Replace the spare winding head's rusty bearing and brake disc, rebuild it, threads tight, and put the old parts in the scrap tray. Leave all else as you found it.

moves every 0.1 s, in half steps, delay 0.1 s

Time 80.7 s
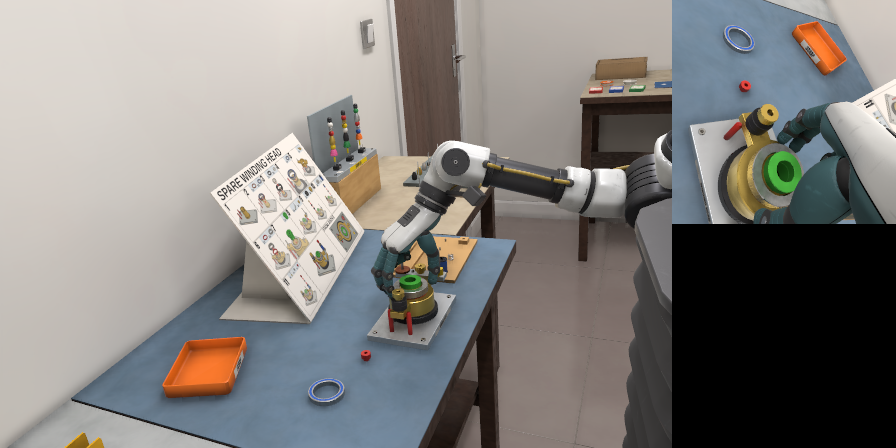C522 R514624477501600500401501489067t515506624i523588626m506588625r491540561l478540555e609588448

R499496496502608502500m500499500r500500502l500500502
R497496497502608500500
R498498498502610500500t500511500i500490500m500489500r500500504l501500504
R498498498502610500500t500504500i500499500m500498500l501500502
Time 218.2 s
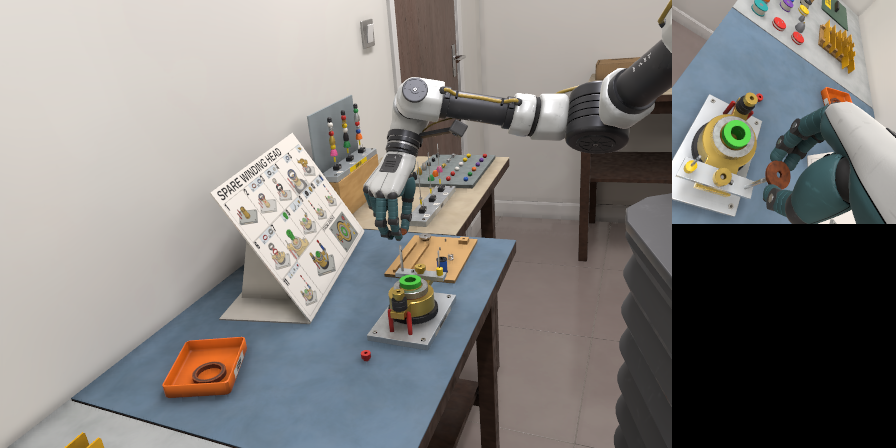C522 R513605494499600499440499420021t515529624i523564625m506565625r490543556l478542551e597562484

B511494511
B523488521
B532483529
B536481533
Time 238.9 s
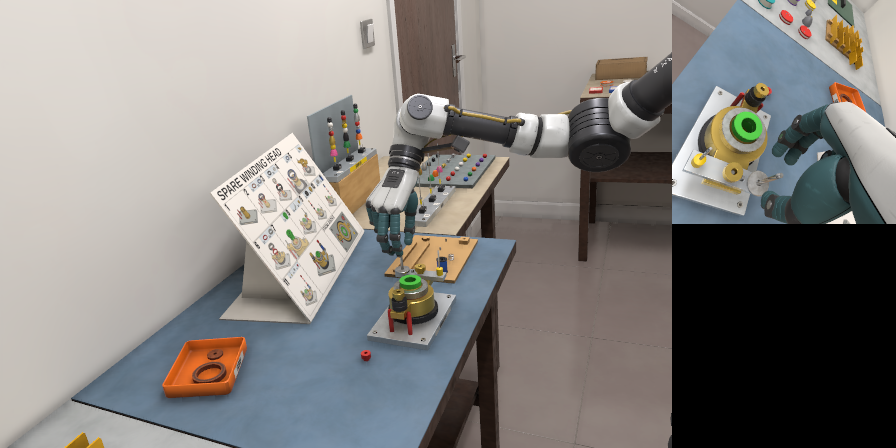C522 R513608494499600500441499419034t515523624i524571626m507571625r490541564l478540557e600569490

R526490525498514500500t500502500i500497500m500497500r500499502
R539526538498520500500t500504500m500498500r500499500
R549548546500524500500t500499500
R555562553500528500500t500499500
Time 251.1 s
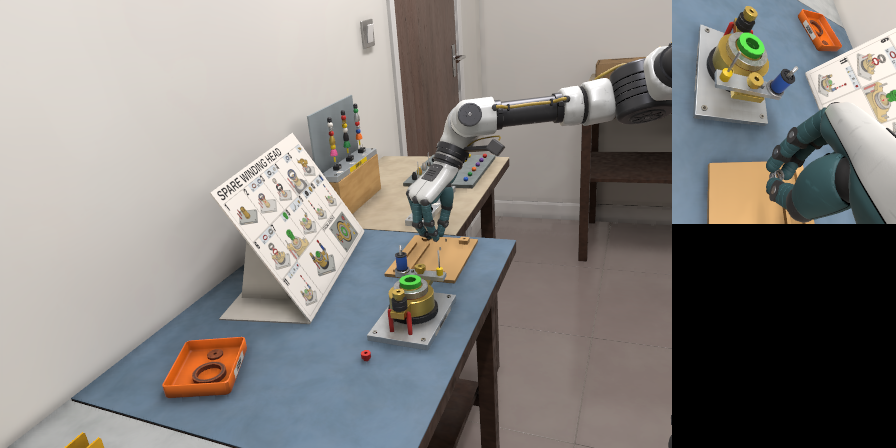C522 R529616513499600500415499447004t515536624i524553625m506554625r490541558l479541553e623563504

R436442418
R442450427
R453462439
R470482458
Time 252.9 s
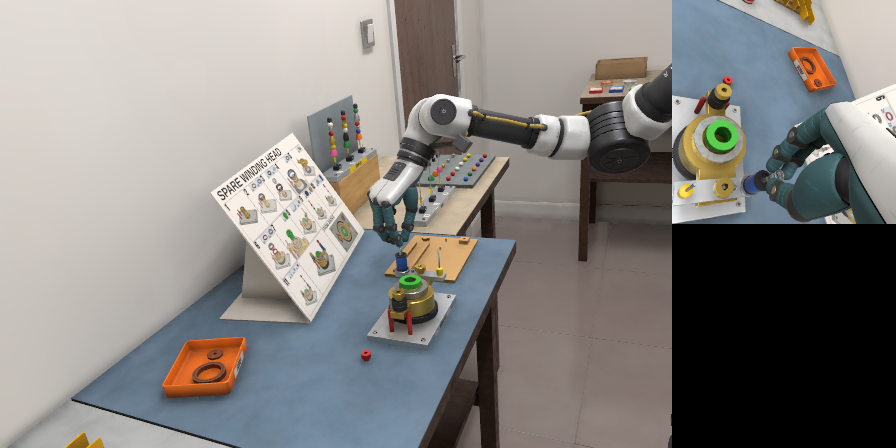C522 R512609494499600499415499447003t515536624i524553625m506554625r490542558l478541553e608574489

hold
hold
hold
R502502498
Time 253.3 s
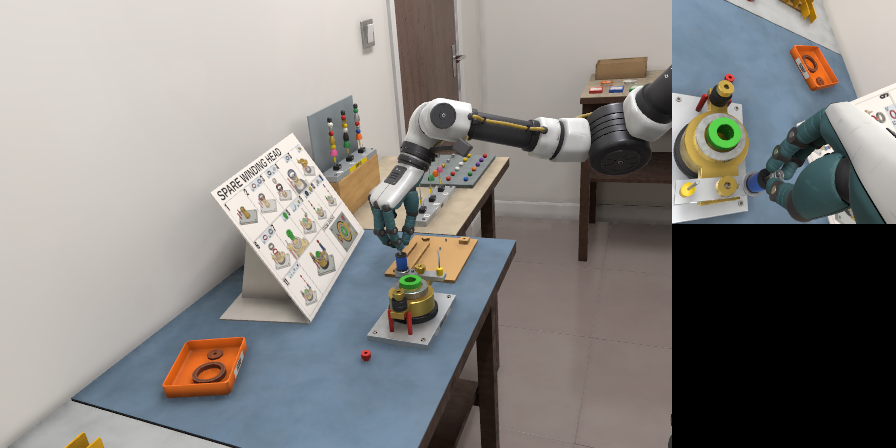C522 R512611494499600500415499447003t515536624i524553625m506554625r490542558l478541553e608574489

R502508498
R502512498
R502510498t500504499i500498499m500498499
R502506498t500501500i500499500m500499500
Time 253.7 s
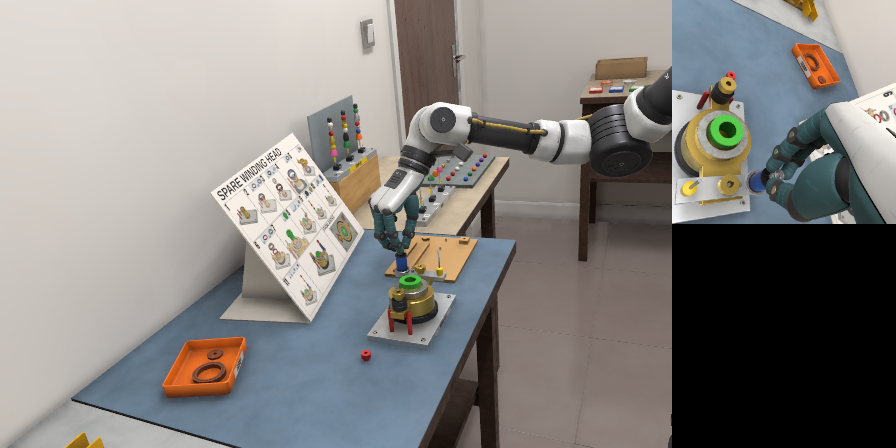C522 R512613494499600500415499447004t515536624i524553625m506554625r490542558l478541553e608575488

Rt500499500i500501500m500501500
Rt500497500i500503500m500503500
R502494498t500495500i500505500m500505500
R502484498t500492500i500511500m500511500r500500502l500498502
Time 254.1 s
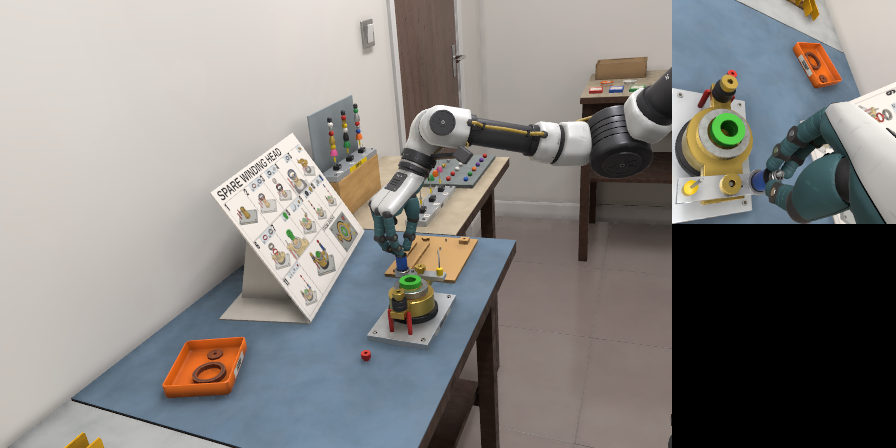C522 R512614494499600499415499447010t515532624i524556625m506557625r490542558l478541553e608575488

R502470498t500496500i500509500m500508500l500499504
R500450498t500499500r500499506
R495438495l501500502
R483454487r500499505l501500502
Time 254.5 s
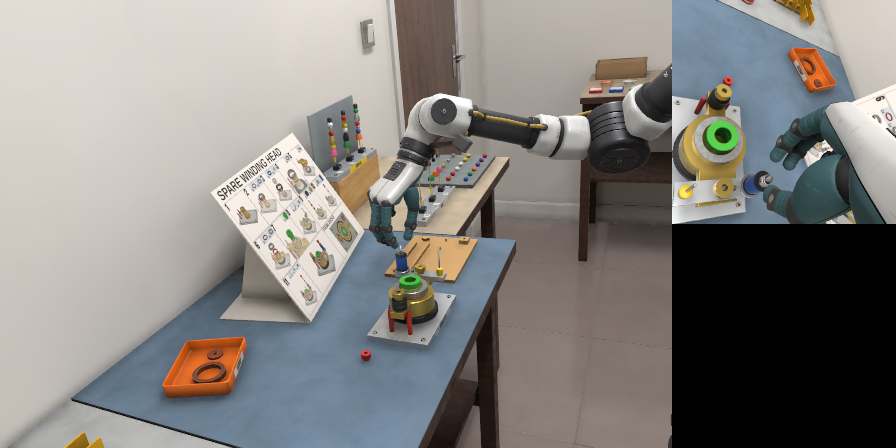C522 R512605494499600500415499447022t515529624i524565625m506565625r490541563l478540556e607573490

R468486476r500500502
R451516464r500500502l500500502
R440536452
R439548440
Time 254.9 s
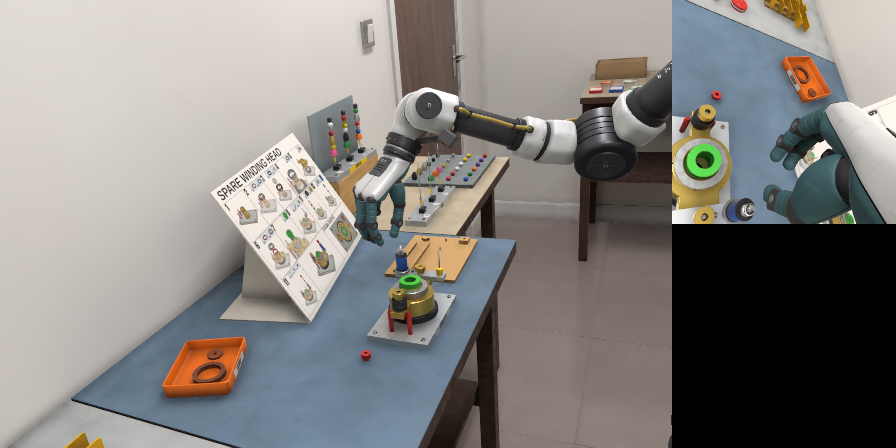C522 R503607487499600499415499447022t515529624i524565625m506565625r490540566l478540559e597575480

R443552431
R454552424l501499501
R465552418
R478554413
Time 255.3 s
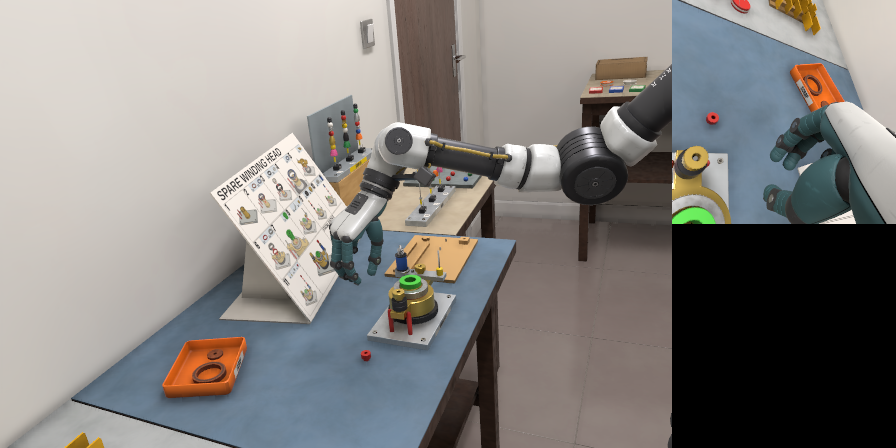C522 R492619472500600499415499447022t515529624i524565625m506565625r490540566l479539560e587578464

R486552411
R497548413502502500500
R502542420
R505528441
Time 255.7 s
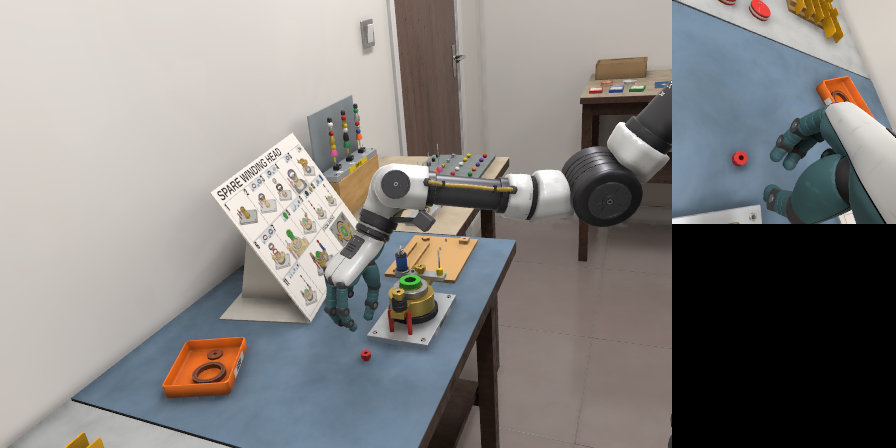C522 R490629455500600500415500448022t515529624i524565625m506565625r490540566l479539560e586581450

R506516462
R504506483
hold
hold
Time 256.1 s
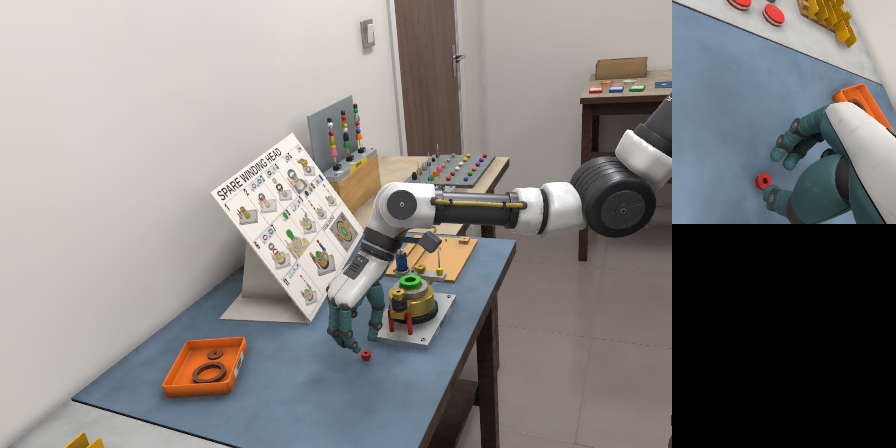C522 R490632450500600500415500448022t515529624i524565625m506565625r490540566l479539560e587582447

hold
hold
hold
R504494499
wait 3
R504504499
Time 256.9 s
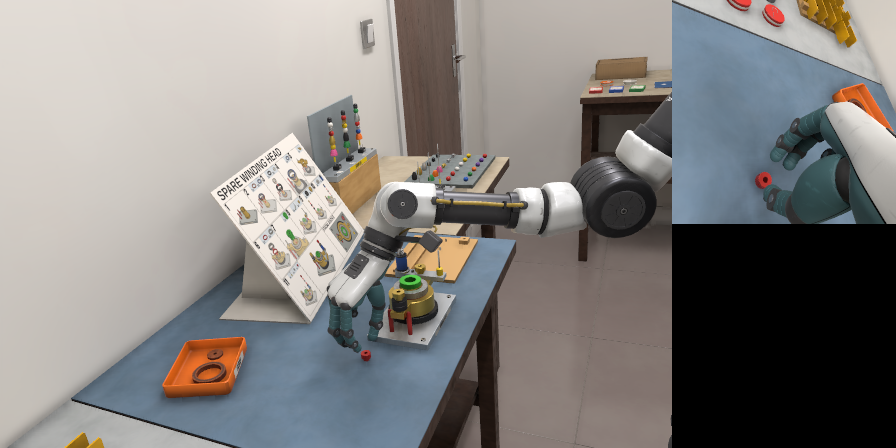C522 R490632450500600500415500448022t515529624i524565625m506565625r490540566l479539560e587583447

R506512499
R506522499
R504526499
R502522500
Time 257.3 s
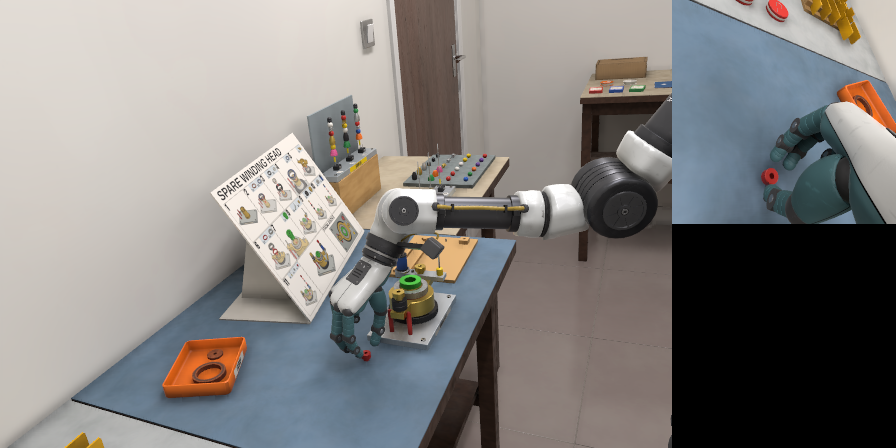C522 R491636451500600500415500448022t515529624i524565625m506565625r490540566l479539560e588583447

R502514498t500504500i500495500m500495500
R502506498500498500500
Ri500495500m500495500
Rt500503500i500495500m500495500
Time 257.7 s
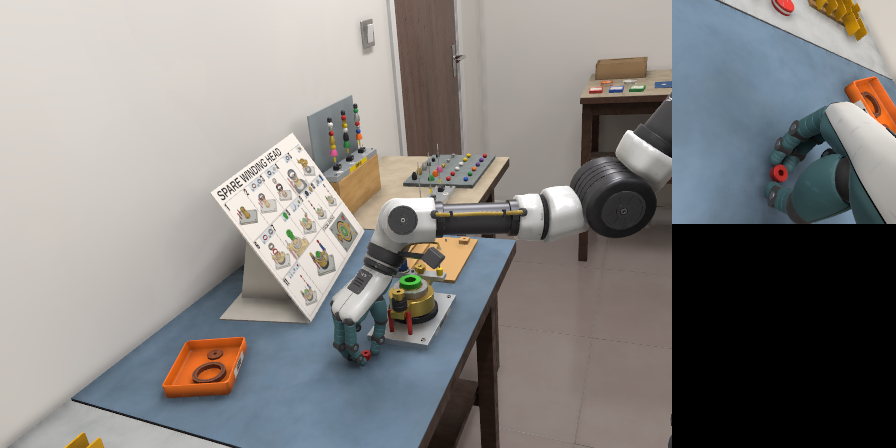C522 R491639450500600500415500447014t515532624i524561626m506561625r490540566l479539560e587582447

Ri500494500m500495500
Rt500503501i500494500m500495500
Rt500499500i499493499m500499499
Rt500505499i499497499m500498499r500500499
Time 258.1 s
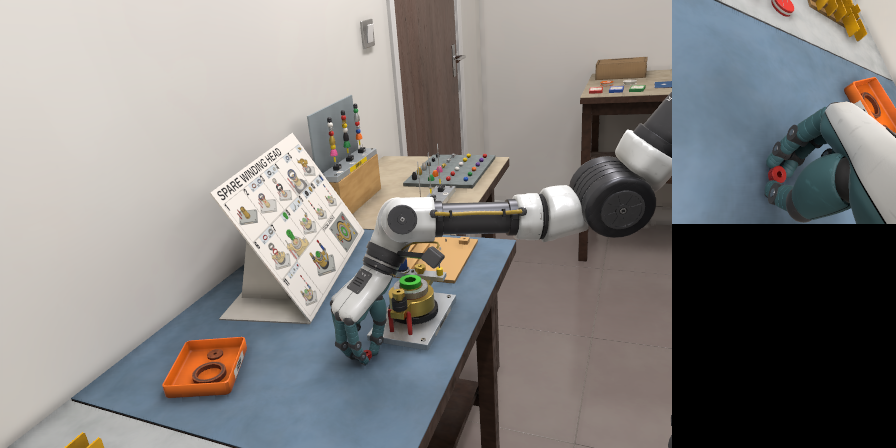C522 R491639451500600500415500447009t515532625i524556626m506556626r490540566l479539560e587582447

Rt501511496i498496498m500496498r500500497l500500498
Rt502514496i499496498m500495498l501500497
R502494498t502514495i498494497m499494497r500500497
R502490498i498493497r500500497l501501497
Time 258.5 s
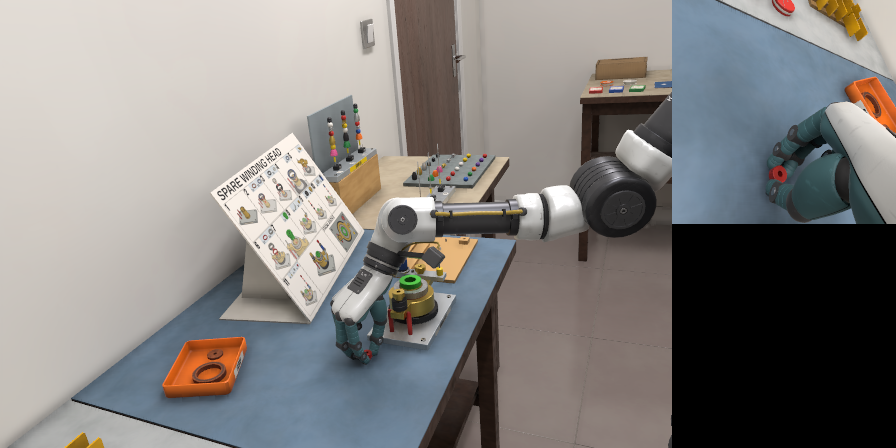C522 R491639451500600500415500447007t515535624i524557626m506556625r490540563l479539557e587582447

R502482498r500500497
R502472498r500500497l500500498
R505454505500496500500t501512496r500500497l500500498
R509430514500490500500
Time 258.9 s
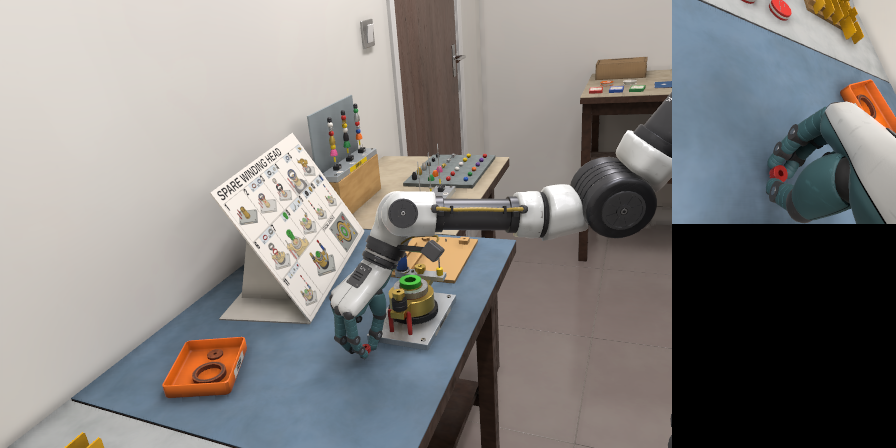C522 R491634451500600500416500446007t515535624i523557626m506556625r490540560l479539554e588583448

R518422535500478500500r500501497l500501498
R530428559500460500500
R538438579500448500500
R542444587500442500500r500501499l500501499
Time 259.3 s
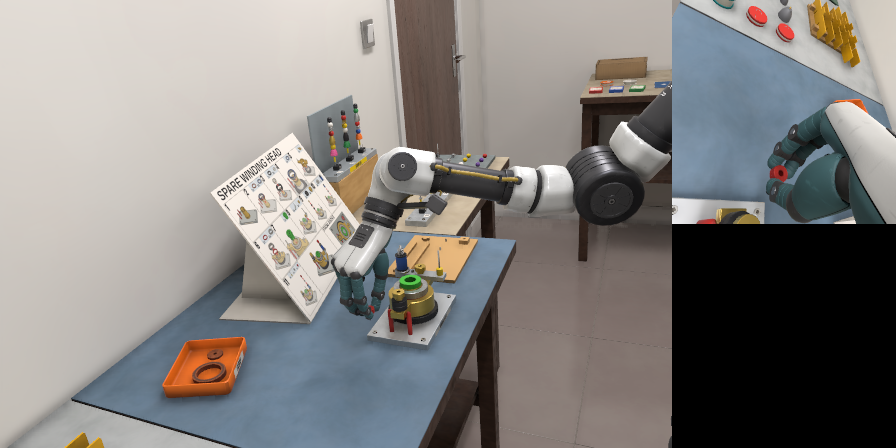C522 R497620462500600500431500428007t515535624i523557626m506556625r490541557l479540552e587579460

R545448590500440500500
R545448590500438498500
R545448588500440498500r499501499l500501499
R544448586498440500500
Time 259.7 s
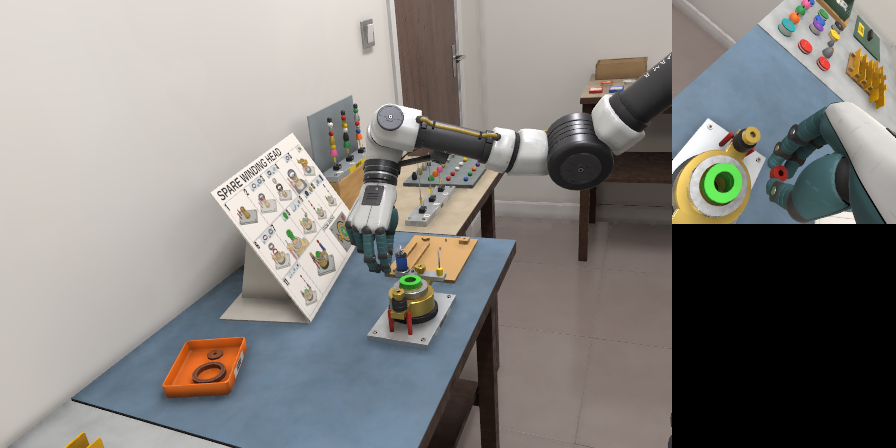C522 R506610480500600501467501406007t515535624i523557626m506556625r490542556l478541551e584569475

R540458575498448500500
R531474557500462498500
R520492534500474498500
R512510516
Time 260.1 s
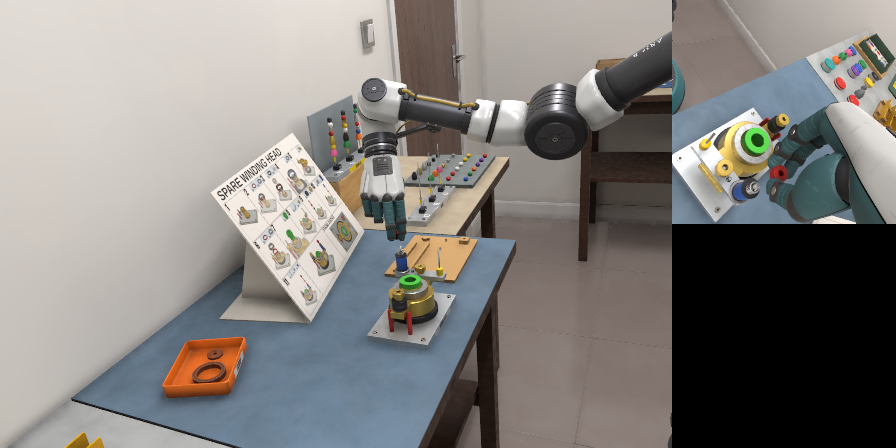C522 R512605493500600499496499400007t515535624i523557626m506556625r489542556l478542551e579559480

R507516503502496500500
hold
hold
hold
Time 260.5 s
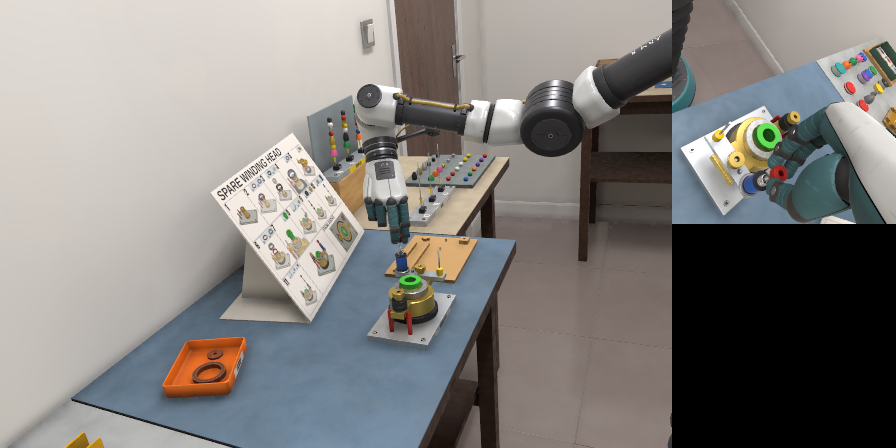C522 R512607494500600500498500400007t515535624i523557626m506556625r489542556l478542551e578559480

hold
R502498500t500512496r500501500
R502502498
R503504497
R503506497
R503506497
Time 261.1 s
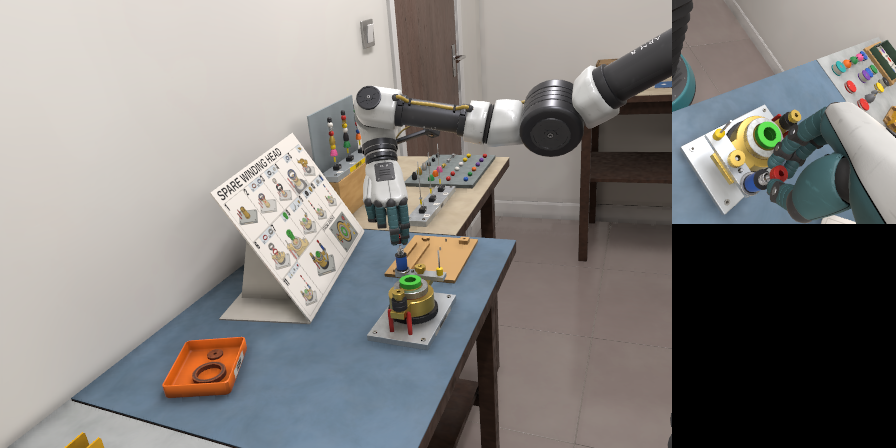C522 R512609494500600500498500400006t514535624i523557625m506556625r490543556l478542551e578559480

R502506498
R502504498
hold
hold
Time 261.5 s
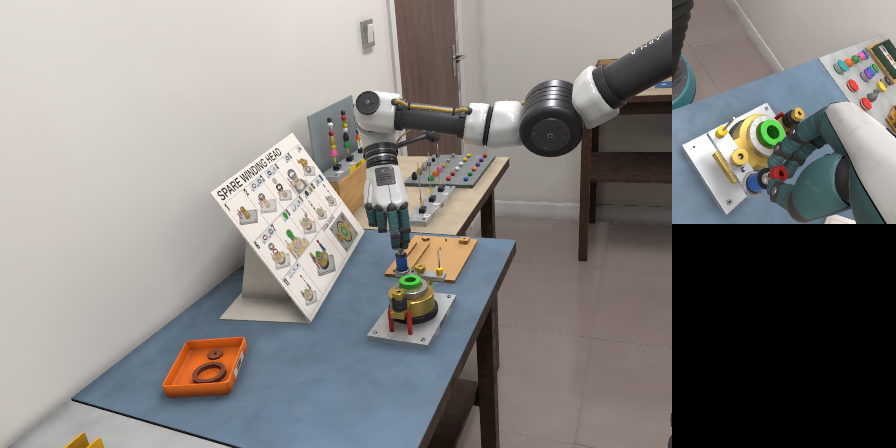C522 R512610494500600500498500400006t514535624i523557626m506556625r490543556l478542551e577559479

R502498500500532500500
R504498499500566500500
R506498499500586502500
R506496499500594502500
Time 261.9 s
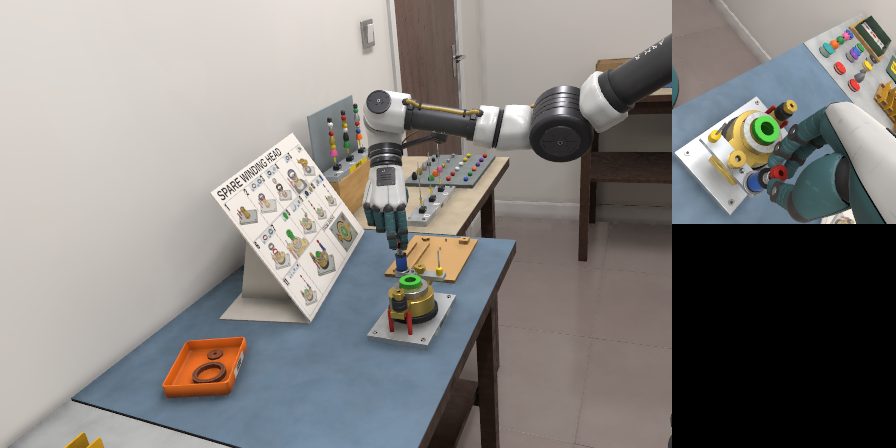C522 R512610494500600500470500405006t514535623i523557626m506556625r490543556l478542551e590567485

R505496497500600500500
R503496497500604500500
R503498497500604500500
R503498495500604502500
